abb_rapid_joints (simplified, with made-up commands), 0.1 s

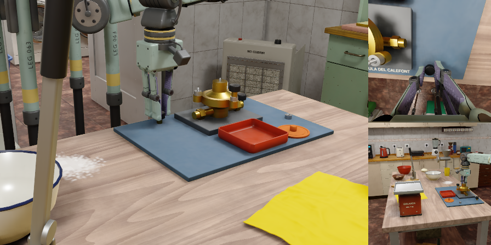R joints -55 103 83 125 75 88 -70, 609 -61 42, 0 0 -100, -1 -100 0, 22. Torso joints 501. Camera 1341 -631 371, -70 61 -36, 65 76 2
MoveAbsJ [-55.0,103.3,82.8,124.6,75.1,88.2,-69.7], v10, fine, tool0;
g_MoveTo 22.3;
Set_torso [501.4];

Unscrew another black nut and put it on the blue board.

g_MoveTo 36.2;
